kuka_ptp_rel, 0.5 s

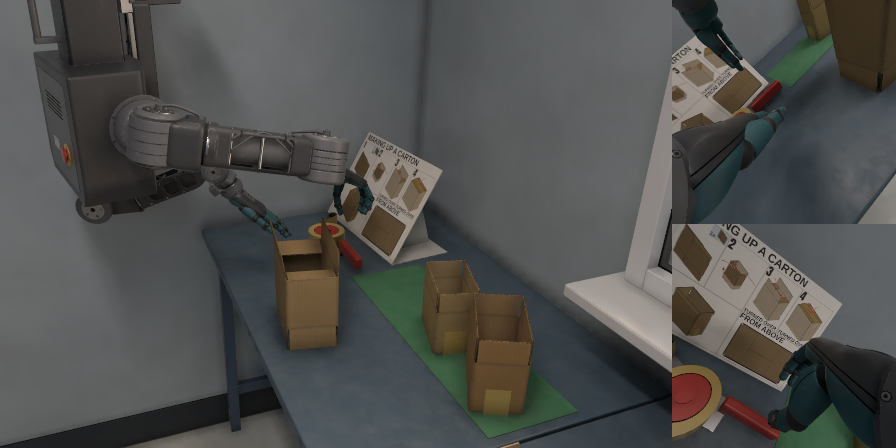R joints 79 25 -98 89 42 -73 89, 613 -69 966, 1 -1 -100, 98 -22 1, 44, tips 15 17 124, 21 77 125, 4 76 125, -12 77 122. L joints -6 14 -33 126 4 -84 10, 364 58 888, -11 5 -99, -88 45 12, 30, tips 55 -104 75, 26 -143 97, 5 -154 102, -17 -145 97. Torso joints 430. Base. Camera -315 -1404 1652, 50 76 -41, 84 -55 1

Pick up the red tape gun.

R: PTP_REL {A1 -7.96, A2 -4.59, A3 -3.68, A4 -10.65, A5 -6.77, A6 8.54, A7 2.65}
R: GRIP(44.2)
L: PTP_REL {A1 0.07, A2 -0.05, A3 -0.01, A4 -0.01, A5 0.00, A6 -0.06, A7 0.00}
L: GRIP(29.8)
